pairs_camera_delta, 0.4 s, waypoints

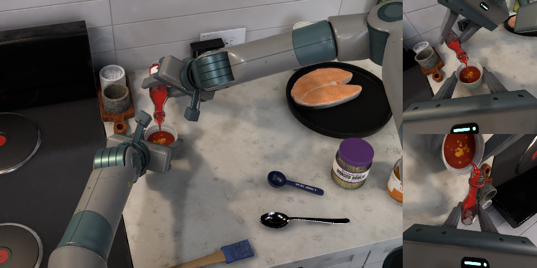R -105 -108 1304, -52 7 85, -80 -38 -46, 45. L -90 14 1252, 24 -17 96, 95 24 -20, 73. Camera 954, 2 -69 -73

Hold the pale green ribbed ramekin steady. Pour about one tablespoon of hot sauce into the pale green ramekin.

R: position x=+0 y=+2 z=-1 rotation rx=-9.4 ry=+0.2 rz=-0.5 grip=-15 | L: position x=+0 y=+0 z=+1 rotation rx=-0.1 ry=+0.1 rz=+0.0 grip=-8
